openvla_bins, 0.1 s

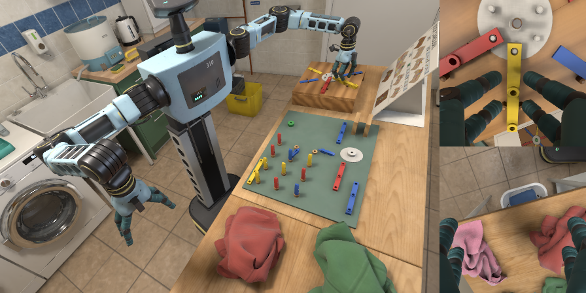R -186 185 623, 19 71 68, 71 -58 40, 112, tips 19 -66 131, 19 66 131, -19 66 131, -19 -66 131. L 589 -340 1154, 20 70 68, 85 -48 24, 21, tips 19 18 130, 19 -19 131, -19 -20 130, -19 19 131. Base. Camera 776, -19 -71 -68

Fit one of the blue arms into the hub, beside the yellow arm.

128 128 128 128 128 128 255 128 128 128 128 128 128 128 128 128 128 128 128 122 139 116 131 138 139 52 128 128 128 128 128 128 128 128 128 128 128 128 128 128 128
